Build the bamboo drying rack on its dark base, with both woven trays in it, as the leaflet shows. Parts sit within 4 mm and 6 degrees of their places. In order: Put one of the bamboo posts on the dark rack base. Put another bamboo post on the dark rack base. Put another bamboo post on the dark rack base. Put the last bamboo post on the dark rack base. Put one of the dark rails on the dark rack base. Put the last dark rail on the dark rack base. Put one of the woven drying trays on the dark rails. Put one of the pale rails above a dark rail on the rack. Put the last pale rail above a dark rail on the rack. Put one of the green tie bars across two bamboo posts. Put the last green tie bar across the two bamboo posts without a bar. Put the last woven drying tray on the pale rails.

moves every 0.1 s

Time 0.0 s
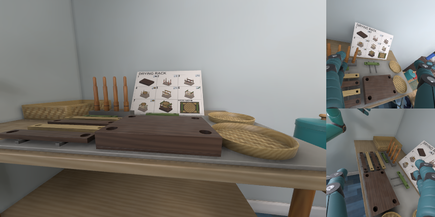C509 R515442297421540548541476588126t500425646i512574647m488574647e612474276 L441429312553532579583460460126t500575645i512426647m488426647e376475282 E508509

hold
R500497500 L500497499
R500491499e504488494 L500491499e494491491
R500484498501500500500e507478489 L500484498501500500500e492484486
R500478497e507473488 L499478497e493479486
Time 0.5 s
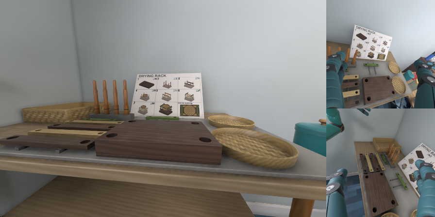C509 R515442295421539548541475588126t500425646i512574647m488574647e614473273 L441428311553531579583460460126t500575645i512426647m488426647e374475278 E508509

R500475498e505470489 L500474498e493474486
R500470499501500500500e503467490 L500470498501500500500e493469485
R500478499e502476491 L500478499e496478490
R500481499e501480491 L499481499e498482492
R500480499e501478489 L500479499e498481491
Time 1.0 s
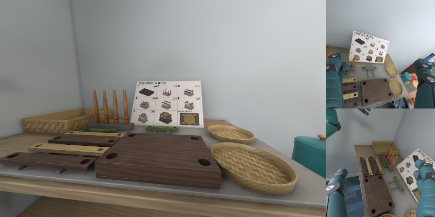C509 R515441293421539548541474587126t500425646i512574647m488574647e615471266 L440427308553530579582460460126t500575645i512426647m488426647e371474270 E508509

R499478499e502475487 L500477498501500500500e497478489
R500479499e501477487 L500480498e497480488
R500481499e501479486 L500481499e497481487
R500482499501500500500e501480484 L500481500e497481486
R500483500e500481483 L500483501e497480484
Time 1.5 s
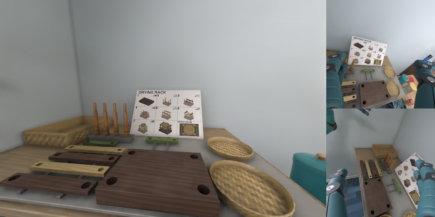C509 R514444291421538549541473587126t500425646i512574647m488574647e616473257 L440430306553530579582461459126t500575645i512426647m488426647e369477261 E508509

R500486502499500500500e499483483 L500486503499500500500e496482481
R501492505498500500500e498489481 L500493505498500500500e496485480
R501501506498500500500e498497487 L501501507498500500500e496491484
R501504505498500500500 L501504505
hold
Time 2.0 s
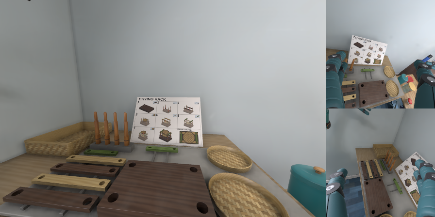C509 R515453293421540547541477588126t500425646i512574647m488574647e615479250 L440439308553532578582459460126t500575645i512426647m488426647e367481253 E508509

L500497499500500500500
hold
L500498498
R500499499 E488512
E463538
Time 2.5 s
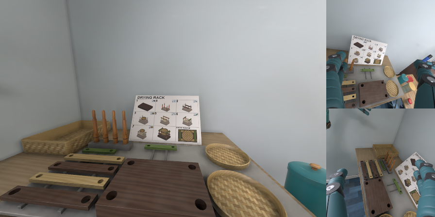C510 R513451293420540545539476589126t500425646i512574647m488574647e614477253 L438437306551532580583460463126t500575645i512426647m488426647e366480249 E507511

E434567
E418584
E422580
E446555
hold
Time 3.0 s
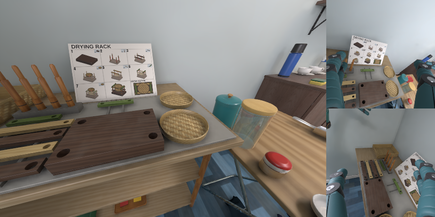C532 R488441294409540514504476597126t500425646i512574647m488574647e597468293 L413428280520532593591460495126t500575645i512426647m488426647e366470201 E486532

hold
hold
hold
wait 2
R508506505499503499500t500503500i500497500m500497500 L504510506499501502500t500497500i500504500m500504500
R517514511498506499500t500512500i500489500m500489500 L508521514498503505500t500488500i500512500m500512500
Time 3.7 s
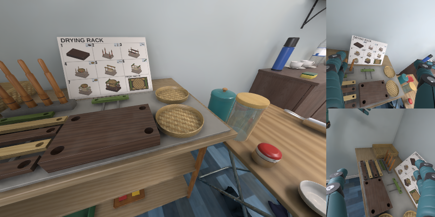C533 R488442295410540513504477597126t500426646i512573647m488573647e597468294 L413429279518533593592461496126t500574646i512427647m488427647e367470199 E484533

R526521517496508498500i500489500m500489500 L513531521498505507500t500488500i500512500m500512500
R531525521495510497500t500510499i500489499m500489499 L516538525498506508500t500490500i500511500m500511500
R533527523495511496500t500507499i500490499m500490499 L517541526497507508500t500493500i500511500m500511500
R533527523495511496500t500506500i500489500m500489500 L516541526497507508500t500494500i500511500m500511500
R534528523495512496500t500506500i500488500m500488500 L517542527497506509500t500495500i500511500m500511500
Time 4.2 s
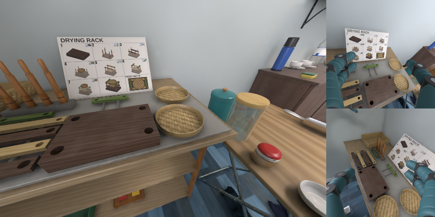C533 R504456307415547526521485597096t500442645i512555646m488555646e613474284 L421450292523540589596474487095t500558646i512446647m488446647e368478204 E484533

R534529523495512496500t500506500i500487500m500487500 L517542527497506509500t500494500i500511500m500511500e506515519
R533528524495511496500t500507500i500488500m500488500 L517541527497507508500t500493500i500511500m500511500e508517520
R533528524495511496500t500508500i500488500m500488500 L517542528496507508500t500492500i500511500m500511500e509516520
R533526523495512496500t500509500i500488500m500488500 L517540527497506509500t500491500i500512500m500512500e510515521
R534529524495512496500t500509500i500488500m500488500 L517543527497506509500t500491500i500512500m500512500
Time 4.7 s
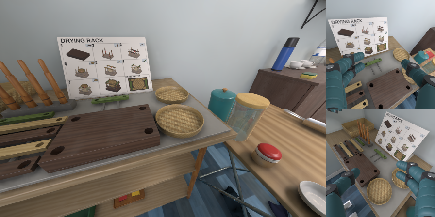C533 R523472320426556539541492591067t500452646i512536647m488536647e626477271 L431474308526550583596489476068t500548646i512463647m488463647e373487215 E484533

R534529524495511497500t500509500i500488500m500488500 L516542526497507508500t500491500i500512500m500512500
R534527524495512497500t500510500i500494500m500494500 L515538525497506508500t500491500i500506500m500506500
R533527524495512496500t500512500i500495500m500495500 L513531520497505506500t500489500i500506500m500506500
R533528524495512496500t500512500i500496500m500496500 L509521513498503504500t500488500
R533529524495512496500t500512500 L504511506t500498499i500502499m500502499
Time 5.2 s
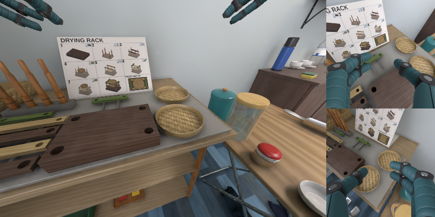C533 R543488334440564547560497580039t500468646i512525647m488525647e632479262 L438493319528557577594500467041t500533646i512475647m488475647e378493224 E484533

R533528524495511496500t500507498i500492498m500492498 L501503502500500501500t500491498i500508498m500508498
R533527523495511496500t500503500i500499500m500499500 Lt500495500i500501500m500501500
R534528524495512496500t500507498i500495499m500495499 Lt500492498i500505499m500505499
R532527523495512496500t500501501i500503501m500503501 Lt500484495i500510497m500510497
R530526522496511496500 Lt500500501i500497500m500497500
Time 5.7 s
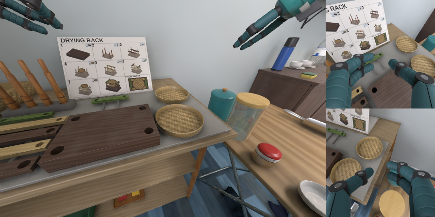C533 R560502346454572552574500567025t500478644i512520646m488520646e633481260 L438494320527558577594500466027t500524644i512480646m488480646e379493225 E484533

R524520518497508497500
R517514512498506498500 Lt500508503i500492502m500492502
R508506506499503499500
R502502502
R500500500
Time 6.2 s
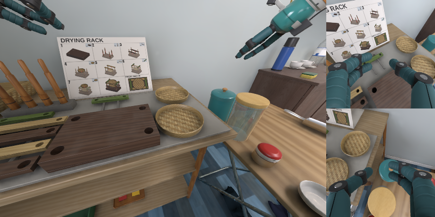C533 R569510353462576553581500558029t500476646i512523647m488523647e632482261 L438493320527558577594500466032t500525646i512476646m488476646e379493225 E484533

hold
hold
Le507513503
Le514525506
Le517528507
L500500500500500500500e518526508
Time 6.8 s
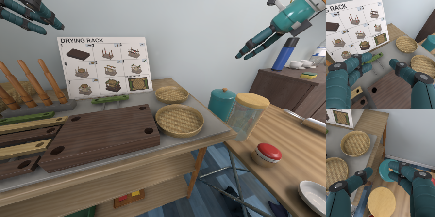C533 R569511353462576553581500558029t500476646i512523647m488523647e632482261 L438494320527558577594500466033t500526646i512476646m488476646e384502227 E484533

Le519525509
Le515518506
L500500500
hold
hold
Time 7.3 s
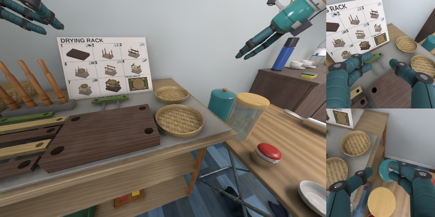C533 R569510353462576553581500558029t500476646i512523647m488523647e632482261 L438493320527557577594501466033t500526646i512476646m488476646e390509229 E484533

hold
hold
B501502500
B504506501
B507512501
B510519502
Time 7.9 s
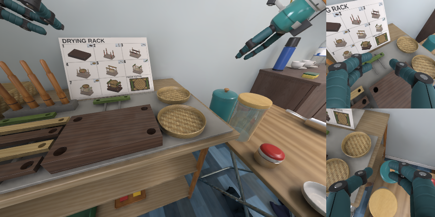C533 R569511353462576553581500558029t500476646i512523647m488523647e631482261 L438493320527557577594501466033t500526646i512476646m488476646e389509229 E484533

B513524502
B516529503
B518532503
B519533503
B519534503
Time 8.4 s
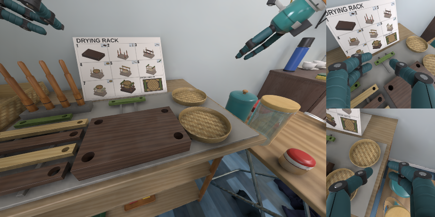C533 R569510353462576553581500558029t500476646i512523647m488523647e632482261 L438494320527557577594501466033t500526646i512476646m488476646e390509229 E484533

B519534504
B518532504
B516529503
B514525502
B512521502
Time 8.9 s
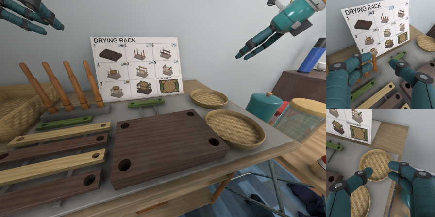C533 R569510353462576553581500558029t500476646i512523647m488523647e631482261 L438494320527557577594500466033t500526646i512476646m488476646e389509229 E484533

B509515501
B505509501
hold
hold
hold
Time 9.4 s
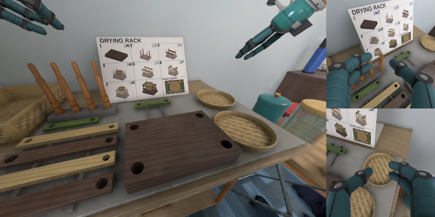C533 R569510353462576553581500558029t500476646i512523647m488523647e632482261 L438494320527557577594500466033t500526646i512476646m488476646e390509229 E484533

hold
hold
hold
hold
L499501499
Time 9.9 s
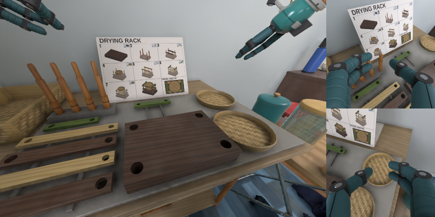C533 R569510353462576553581500558029t500476646i512523647m488523647e632482261 L438494320527557577594501466033t500526646i512476646m488476646e390509229 E484533

L493509496500502500500
L485520493500503500500
L477530489500505500500
L473537486500507500500
L470540488500507499500e495517460
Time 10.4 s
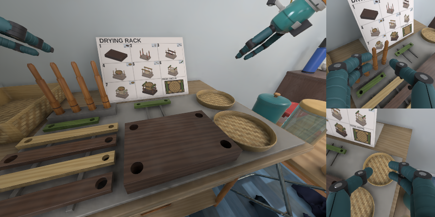C533 R569510353462576553581500558029t500476646i512523647m488523647e632482261 L429506315533558575591501459033t500526646i512476646m488476646e385514215 E484533

L468542491500507499500e498515464
L467542494500507500500e499511471
L467541498500507500500
L466541503500507500500
L466540506500506500500
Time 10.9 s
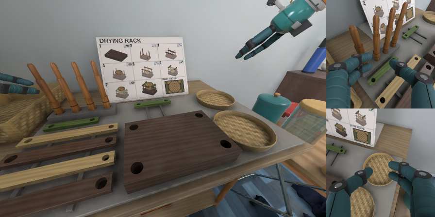C533 R569511353462576553581500558029t500476646i512523647m488523647e632482261 L413527313542557570586500449033t500526646i512476646m488476646e385520202 E484533

L471540510500506500500
L478537514500506500500
L491527517
L503516517500501501500
L506507510
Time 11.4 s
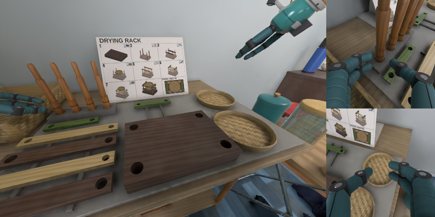C533 R569510353462576553581500558029t500476646i512523647m488523647e632482261 L402545320549557566581499441033t500526646i512476646m488476646e389521209 E484533

hold
hold
hold
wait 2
L500501500
hold
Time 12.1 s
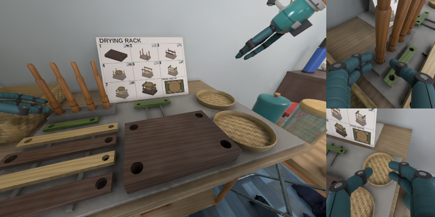C533 R569510353462576553581500558029t500476646i512523647m488523647e632482261 L403546321548557567581500441033t500526646i512476646m488476646e389521210 E484533

hold
hold
L504501506e505503507
L507503512499499500500
L509503513
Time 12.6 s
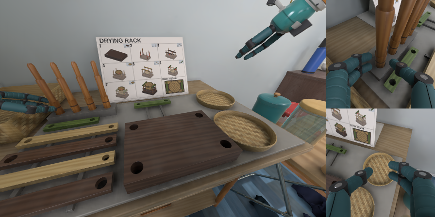C533 R569510353462576553581500558029t500476646i512523647m488523647e632482261 L405547324548557566581499442033t500526646i512476646m488476646e391522212 E484533

L508502511
L504502506
hold
hold
Lt500495500i500504500m500504500
Lt500494500i500505500m500505500
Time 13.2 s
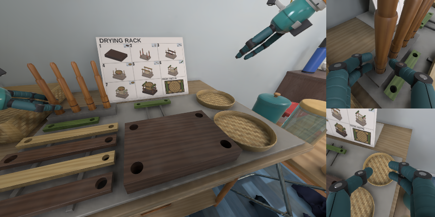C533 R569510353462576553581500558029t500476646i512523647m488523647e632482261 L406547327548557567582499442029t500523646i512477646m488477646e392522215 E484533

Lt500494500
Lt500494500i500505500m500505500
Lt500494500i500505500m500505500
Lt500499500i500505500m500505500
Lt500496498i500502499m500502499
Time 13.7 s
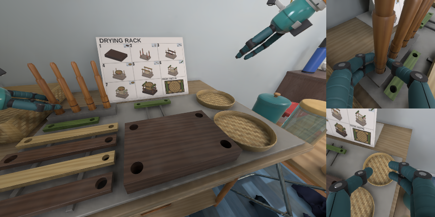C533 R569510353462576553581500558029t500476646i512523647m488523647e632482261 L406547327548557567582499442020t500519647i512482647m488482647e392522215 E484533

Lt500489495i500506497m500506497
Lt500482493i500510496m500510496
Lt500483493i500511496m500512496
hold
Li500512496
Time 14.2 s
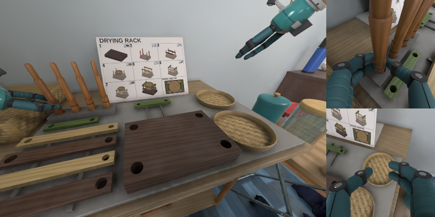C533 R569510353462576553581500558029t500476646i512523647m488523647e632482261 L406547327548558567582499442017t500516645i512482646m488482646e392522215 E484533

L500498500
L500488500
L499476499
L495469492
L494470484
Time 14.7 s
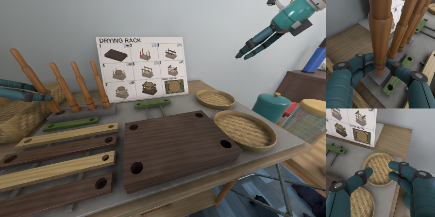C533 R569510353462576553581500558029t500476646i512523647m488523647e632482261 L405537324547558567582500442017t500516645i512483646m488482646e389519214 E484533

L512480480499503501500
L534490479499505502500
L546497480498506502500e504508491
L549498482498507502500e506508496
L549498485498507502500e506506501
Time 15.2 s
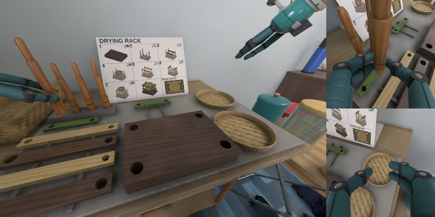C533 R569511353462576553581500558029t500476646i512523647m488523647e632482261 L426533313552561560575501434017t500516645i512483646m488482646e387520208 E484533

L550500487498507503500e506506506
L551499490498507503500e508505512
L552498493498507503500e511504518
L552497497498507503500
L553498500498507503500
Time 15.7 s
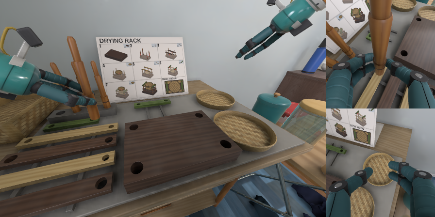C533 R569510353462576553581500558029t500476646i512523647m488523647e632482261 L455532309555567550566502425017t500516645i512483646m488482646e393523216 E484533

L553499503497508503500
L552498506497508503500e524499535
L552498508498507503500e528498535
L552498508498507503500e529496535
L552498508498508503500e531493535
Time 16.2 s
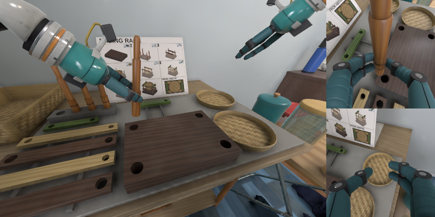C533 R569510353462576553581500558029t500476646i512523647m488523647e632482261 L481532312557571540556502417017t500516645i512483646m488482646e407521235 E484533

L551499508498508503500e533491533
L552498509498508503500e535489531
L553499508497507503500e538487530
L552499508498507503500e539486527
L552498508498507503500e541484524
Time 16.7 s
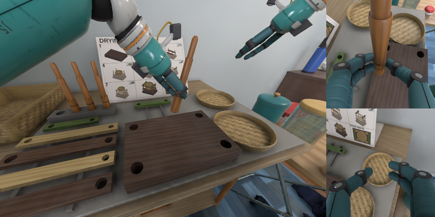C533 R569510353462576553581500558029t500476646i512523647m488523647e632482261 L513531317558577527541501409017t500516645i512483646m488482646e427515252 E484533

L550499508498507503500e542483521
L547501507498507503500
L536507506
L523509505500501500500
L510507503
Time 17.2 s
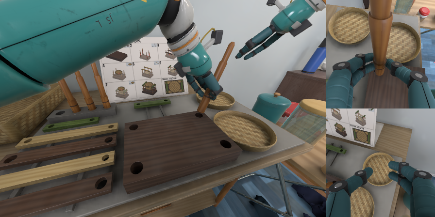C533 R569511353462576553581500558029t500476646i512523647m488523647e632482261 L532534320557580520534499406017t500516645i512483646m488482646e446507260 E484533

L502502501501500500500
hold
hold
L499505501500500502500
L498510502501501503500t500485494m500513495
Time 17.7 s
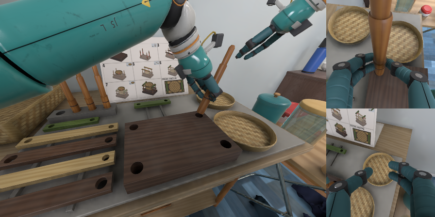C533 R569510353462576553581500558029t500476646i512523647m488523647e632482261 L532536320555581521534501406017t500516645i512483646m488482646e446507260 E484533

L499509501501501502500
L500506501
L502504501
L503503501500500499500
L499502499502500494500
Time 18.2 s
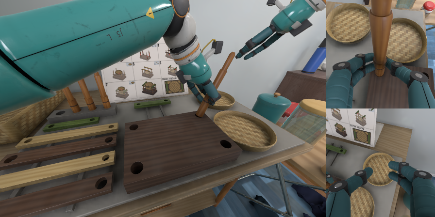C533 R569510353462576553581500558029t500476646i512523647m488523647e632482261 L533539321555581521533502406017t500516645i512483646m488482646e447508260 E484533

L493502497504500488500
L490503497505500485500e481529479
L490504497505500485500
L492506497504500487500
L494507498503500491500
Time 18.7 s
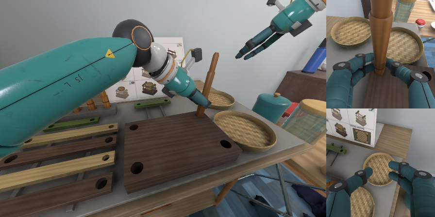C533 R569511353462576553581500558029t500476646i512523647m488523647e632482261 L528541319574562527534501406017t500516645i512483646m488482646e438521250 E484533

L497504499502500495500
hold
hold
hold
L499506500
L499512500
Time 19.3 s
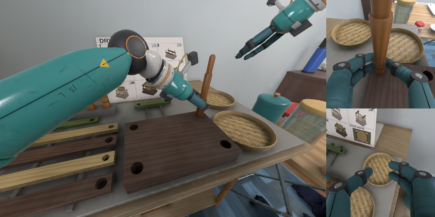C533 R569511353462576553581500558029t500476646i512523647m488523647e632482261 L528542319575559528534502406017t500516645i512483646m488482646e437524247 E484533

L499514500
L500511500
hold
L500502499
hold
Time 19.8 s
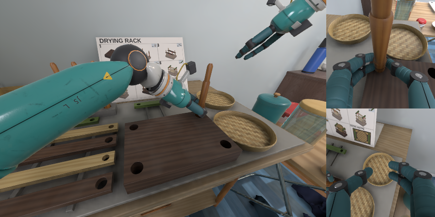C533 R569510353462576553581500558029t500476646i512523647m488523647e632482261 L528547319576559528534502406017t500516645i512483646m488482646e437525246 E484533

L500501500
Lt500489496i500509497m500509497
Lt500496499i500503499m500503499
Lt500501500i500499500m500499500
Lt500502500i500498500m500498500
Lt500503500i500497500m500497500
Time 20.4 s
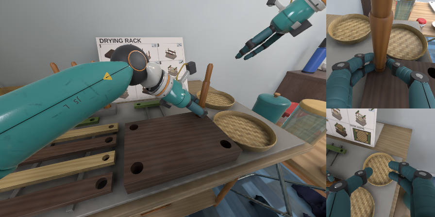C533 R569511353462576553581500558029t500476646i512523647m488523647e632482261 L528547319575559528534501406021t500518646i512481646m488481646e437525246 E484533

Lt500504500i500496500m500496500
Lt500506500i500495500m500495500
Lm500497500
Li500498500
hold
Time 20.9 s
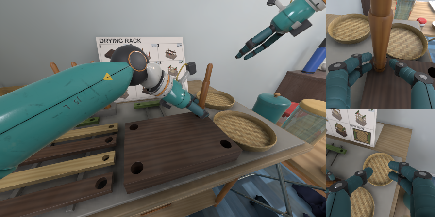C533 R569511353462576553581500558029t500476646i512523647m488523647e632482261 L528547319575559528534501406032t500525646i512476646m488476646e437525246 E484533

L498499499t500501500
L489496496
L478493493
L467492492500498500500e475507487
L458493492500495499500e471509481
